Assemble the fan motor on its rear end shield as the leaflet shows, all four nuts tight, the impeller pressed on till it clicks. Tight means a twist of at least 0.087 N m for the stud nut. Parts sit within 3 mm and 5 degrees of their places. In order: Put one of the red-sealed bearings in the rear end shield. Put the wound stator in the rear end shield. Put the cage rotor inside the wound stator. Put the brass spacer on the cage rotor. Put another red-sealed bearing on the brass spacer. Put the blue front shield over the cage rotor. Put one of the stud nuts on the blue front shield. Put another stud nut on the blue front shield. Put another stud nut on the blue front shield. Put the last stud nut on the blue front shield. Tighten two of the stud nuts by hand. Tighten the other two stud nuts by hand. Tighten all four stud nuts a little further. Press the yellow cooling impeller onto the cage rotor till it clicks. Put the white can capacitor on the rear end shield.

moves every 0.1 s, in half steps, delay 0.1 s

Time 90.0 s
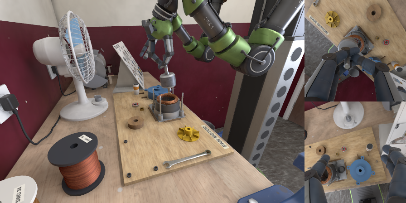C526 R490525424445582483485511598114t500434646i512565647m488565647e580533481 L508528378507599491415510552000t500497638i512500642m488507639e585525378

L526530516497500494500
L513520507
hold
hold
L501496501499500499500
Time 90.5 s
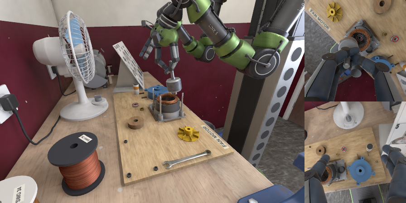C526 R490525424445582483485511598114t500434646i512565647m488565647e580533481 L513533381509599490415513551000t500497638i512500642m488507639e592527380

hold
hold
L503510500
L503528500
L503538500
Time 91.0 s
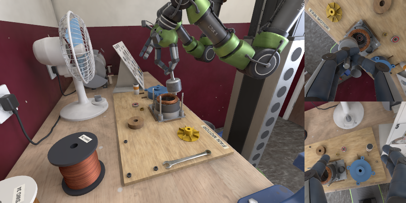C526 R490525424445582483485511598114t500434646i512565647m488565647e580533481 L513534381509599490415513551000t500497638i512500642m488507639e592527380

L501534501
L503524500i500524484
hold
Lt500475479
hold
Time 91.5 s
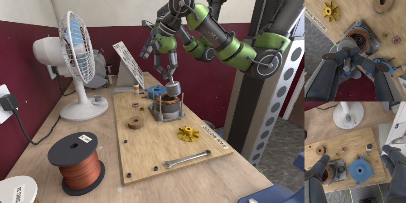C526 R490525424445582483485511598114t500434646i512565647m488565647e580533481 L512539381509599489415513552000t500496638i512501641m488509638e594528380

hold
hold
L510512499509500486500m500515490
L509516497516500474500
L509518497521498469500
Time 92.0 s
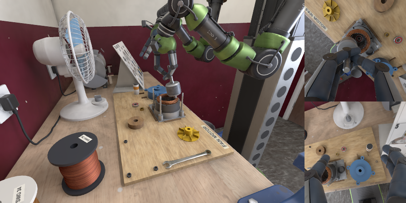C526 R490525424445582483485511598114t500434646i512565647m488565647e580533481 L512539381513599491416515552000t500496638i512503641m488510638e593528380

L509520497519498471500
L510520499513498479500i500521486
hold
hold
hold
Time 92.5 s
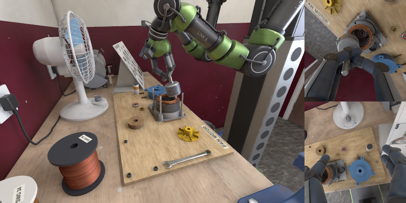C526 R490525424445582483485511598114t500434646i512565647m488565647e580533481 L512540381527596501418523553000t500496637i512505640m488509638e586525378

hold
hold
L514518498
L516522499504500496500
L517526498
L517530498
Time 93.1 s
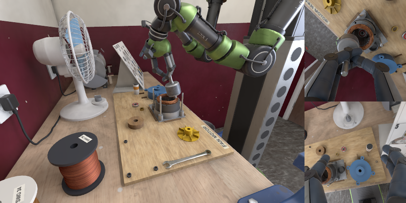C526 R490525424445582483485511598114t500434646i512565647m488565647e580533481 L512540381527596501419523554000t500496637i512506639m488509638e586525378

L516530499
L513530499t500476481i500515489
L513530499503498497500i500514490
L511530497m500516489
L511530497i500514491
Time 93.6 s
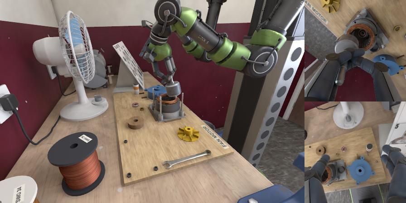C526 R490525424445582483485511598114t500434646i512565647m488565647e580533481 L512543381528596502419523554000t500493636i512510637m488509638e587526378

L513534496
L516536496
L503492497500500500500t500480485i500512492m500514491
Lt500483488i500510494m500512493
Lt500486491i500508496m500510495
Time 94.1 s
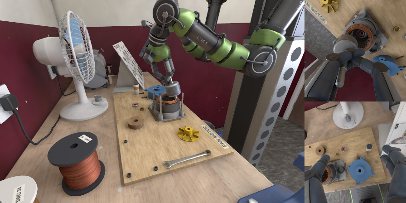C526 R490525424445582483485511598114t500434646i512565647m488565647e580533481 L512544382529596501419524554000t500492636i512510637m488509638e587525378

Lt500485490i500509495m500511494
L506496500
Lt500488493i500507496m500509495
L503494500t500491495i500505498m500507497
L504486499t500494497i500503499m500505498
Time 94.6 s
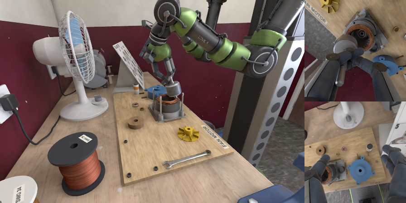C526 R490525424445582483485511598114t500434646i512565647m488565647e580533481 L512544381528596502419522554000t500492637i512509639m488508640e587526378

L504484499t500496499i500501500m500503499
L503484500t500499501i500499501m500501500
Lt500503503i500496503m500498502
Lt500506504i500495503m500496502
Lt500508505i500494503m500496503
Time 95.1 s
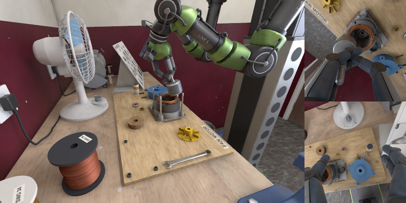C526 R490525424445582483485511598114t500434646i512565647m488565647e580533481 L512542381528596502419522554000t500493638i512506642m488506642e587525378

Lt500507505
L500496500500500497500
L501494499507500490500
L500492497516500482500i500496502
L500492494520500475500t500506504m500498501
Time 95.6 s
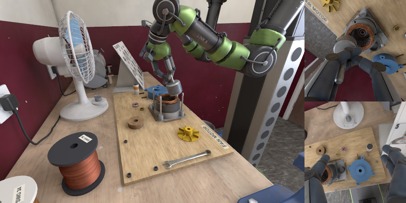C526 R490525424445582483485511598114t500434646i512565647m488565647e580533481 L512542381530595505419523554000t500493639i512505643m488505643e586525377

L500492494520500475500
L502492496515500483500
L501492499
hold
hold
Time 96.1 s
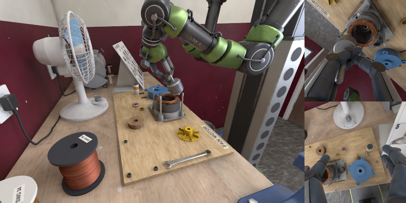C526 R490525424445582483485511598114t500434646i512565647m488565647e580533481 L512541380542590516422526557000t500493639i512505643m488504643e581522374

hold
hold
L500494500505500487500
L499494499511500476500
L500492497512500469500
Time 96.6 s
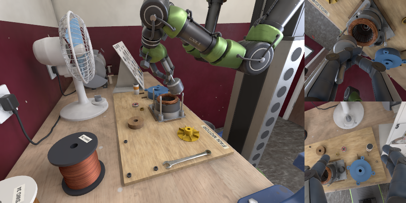C526 R490525424445582483485511598114t500434646i512565647m488565647e580533481 L512541381545588517423528558000t500493639i512505643m488504643e580522374

L500492497512500469500
L501492499508500479500
hold
hold
hold
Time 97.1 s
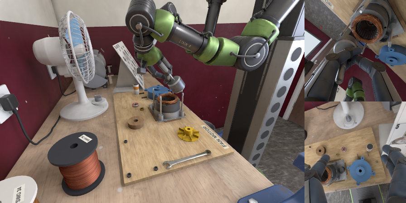C526 R490525424445582483485511598114t500434646i512565647m488565647e580533481 L512541380558578523428535560000t500493639i512505643m488504643e574518372

hold
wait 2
L501496501501500499500
L504496496510500496500
L507498493520498492500
L509498489523498492500
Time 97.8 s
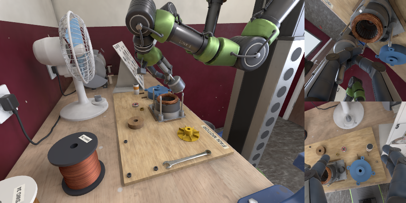C526 R490525424445582483485511598114t500434646i512565647m488565647e580533481 L512541380558578524428535561000t500493639i512505643m488504643e574518372

L507500490520500492500
L506502494514500495500
L504506499
L503508500
L503510500
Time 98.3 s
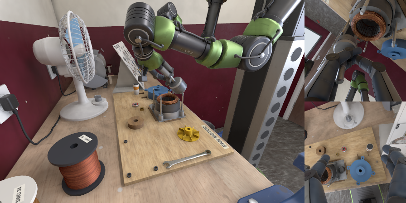C526 R490525424445582483485511598114t500434646i512565647m488565647e580533481 L513542379561571535429529564000t500493639i512505643m488504643e574518369

L504512499
L504514499
L504494499
hold
hold
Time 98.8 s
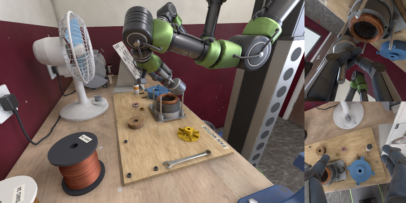C526 R490525424445582483485511598114t500434646i512565647m488565647e580533481 L512543379561571534430530564000t500493640i512505643m488505643e573517369

hold
hold
hold
L507490499
L507484499
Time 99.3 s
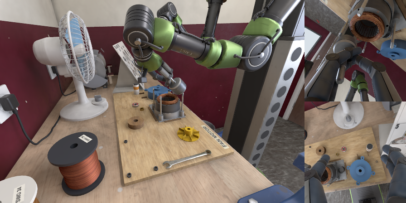C526 R490525424445582483485511598114t500434646i512565647m488565647e580533481 L513543379561571535429529564000t500493640i512505643m488505643e574517369

hold
hold
hold
hold
hold
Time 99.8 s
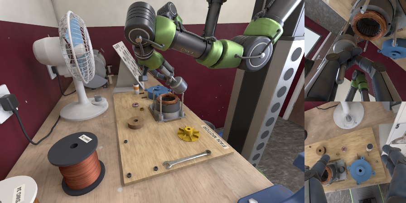C526 R490525424445582483485511598114t500434646i512565647m488565647e580533481 L514541379561571535429529564000t500493640i512505643m488504643e574518369

hold
L501494501i500496502
hold
hold
L501494501499500496500
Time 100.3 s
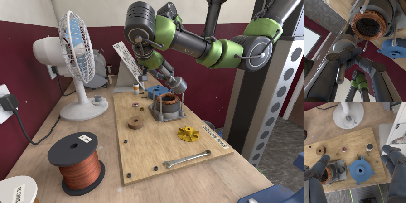C526 R490525424445582483485511598114t500434646i512565647m488565647e580533481 L514541379561571535429529564000t500493640i512506643m488504643e574517369

L501496501
hold
L501496501500500497500
hold
hold
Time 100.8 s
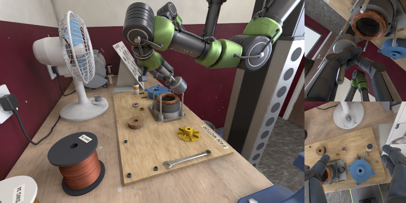C526 R490525424445582483485511598114t500434646i512565647m488565647e580533481 L514541379562570535430530564000t500493640i512506643m488504643e573517369

L506480506495500510500
L507466510491502520500
L508456514488502528500
L507454516488502531500
L500456514488502531500
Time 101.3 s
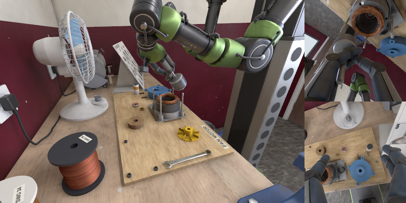C526 R490525424445582483485511598114t500434646i512565647m488565647e580533481 L514537381553579531427524564000t500493640i512506643m488504643e576519370

L491460511488504531500
L470464509488504531500
L449468507488504531500
L429472504488502531500
L419478502488502531500
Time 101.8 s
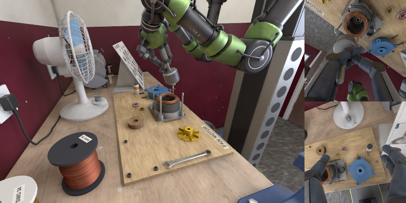C526 R490525424445582483485511598114t500434646i512565647m488565647e580533481 L508530382532592522424511564000t500493640i512506643m488504643e577520372

L418484503488502531500
L421492504488502531500m500499501
L428506502489502527500
R504500499t500503500i500495500m500496500 L435522501491502522500
R506510483500494506500t500511500i500488500m500488500 L448540503t500505503
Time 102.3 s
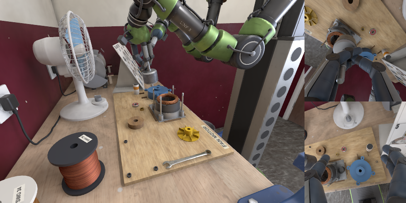C526 R490525424445582483485511598114t500434646i512565647m488565647e580533481 L490530383512598514424500565000t500493640i512506643m488505644e572517374

R508522465498490513500t500511500i500488500m500488500 L459556503i500497502
R513538441498482521500t500511500i500488500m500488500 L469564505
R516550424496478528500t500511500i500495500m500495500 L476566504
R519556413496474531500t500504500i500495500m500495500 L483556502
R519560410495472532500t500504500i500495500m500495500 L489542503
